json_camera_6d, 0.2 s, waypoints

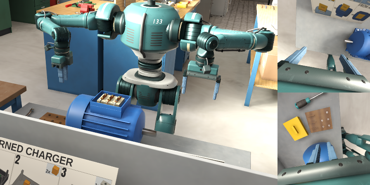R -346 -63 1439, -5 90 44, 28 -41 87, 23. L 237 3 1226, -6 90 44, -95 -19 26, 110. Base. Camera 850, 5 -90 -44
{"right": {"position": [-0.346, -0.063, 1.439], "rotation": [-0.957, -0.167, 0.235, 0.284, -0.406, 0.869], "gripper": 0.023}, "left": {"position": [0.237, 0.003, 1.226], "rotation": [-0.313, 0.400, -0.861, -0.948, -0.191, 0.256], "gripper": 0.110}, "base": [0.000, 0.000, 0.000]}

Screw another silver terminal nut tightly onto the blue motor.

{"right": {"position": [-0.373, -0.033, 1.467], "rotation": [-0.987, 0.012, -0.158, -0.147, -0.438, 0.887], "gripper": 0.023}, "left": {"position": [0.237, 0.003, 1.226], "rotation": [-0.313, 0.401, -0.861, -0.948, -0.190, 0.256], "gripper": 0.110}, "base": [0.000, 0.000, 0.000]}
